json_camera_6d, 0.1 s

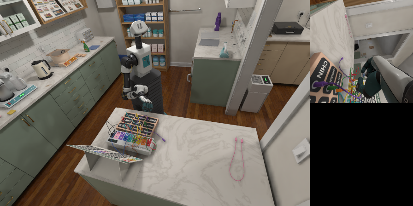R -67 78 1198, -10 99 -9, 79 2 -62, 5, tips 18 32 107, 18 62 108, 7 43 74, -10 40 66, -22 39 60. Base. Camera 1898, -9 -73 -68
{"arm": {"position": [-0.067, 0.078, 1.198], "rotation": [0.611, 0.135, 0.780, 0.785, 0.022, -0.619], "gripper": 0.005, "thumb": [0.018, 0.032, 0.107], "index": [0.018, 0.062, 0.108], "middle": [0.007, 0.043, 0.074], "ring": [-0.010, 0.040, 0.066], "little": [-0.022, 0.039, 0.060]}, "base": [0.000, 0.000, 0.000]}

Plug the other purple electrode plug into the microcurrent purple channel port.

{"arm": {"position": [-0.068, 0.085, 1.182], "rotation": [0.723, 0.075, 0.687, 0.682, 0.082, -0.727], "gripper": 0.005, "thumb": [0.018, 0.032, 0.107], "index": [0.018, 0.061, 0.108], "middle": [0.007, 0.043, 0.073], "ring": [-0.010, 0.040, 0.066], "little": [-0.021, 0.039, 0.059]}, "base": [0.000, 0.000, 0.000]}
